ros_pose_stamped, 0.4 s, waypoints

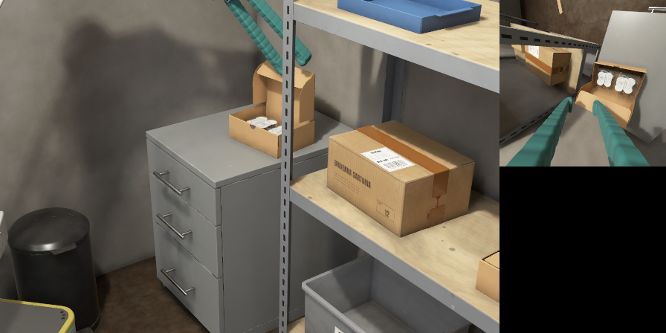R 835 763 254, 63 6 -77, -68 53 -51, 70. Camera 1104 -1229 917, -17 88 -45, 98 19 -1
pose: {position: {x: 0.8354, y: 0.7633, z: 0.2539}, orientation: {x: -0.466, y: 0.818, z: -0.140, w: 0.305}}
gripper: {position: 0.0700}

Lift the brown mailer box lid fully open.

pose: {position: {x: 0.8708, y: 0.8016, z: 0.2461}, orientation: {x: -0.469, y: 0.803, z: -0.042, w: 0.365}}
